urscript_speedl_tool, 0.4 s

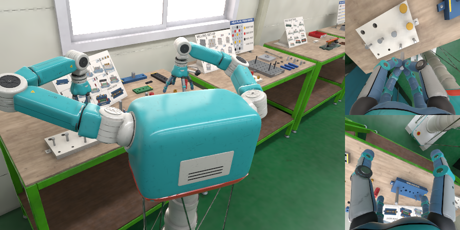R 71 575 1171, 0 100 0, -94 0 -35, 126, tips 0 -73 123, 72 0 123, 0 72 123, -72 0 123. L -344 602 987, 0 100 0, 48 0 88, 4, tips 0 8 122, 9 0 123, 0 -9 123, -8 0 123. Base. Camera 801, 4 53 85, 100 -7 0

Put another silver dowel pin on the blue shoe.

speedl(in_tool([0.000, 0.000, 0.000, 0.00, 0.00, 0.00]), a=5) # right
rq_move(0) # right
set_thumb([0.000, 0.000, 0.000]) # right
set_index([0.000, 0.000, 0.000]) # right
set_middle([0.000, 0.000, 0.000]) # right
set_ring([0.000, 0.000, 0.000]) # right
speedl(in_tool([-0.049, 0.227, -0.022, 0.00, 0.00, 0.00]), a=5) # left
rq_move(255) # left
set_thumb([0.000, 0.000, 0.000]) # left
set_index([0.000, 0.000, 0.000]) # left
set_middle([0.000, 0.000, 0.000]) # left
set_ring([0.000, 0.000, 0.000]) # left
set_base([0.000, 0.000, 0.000])
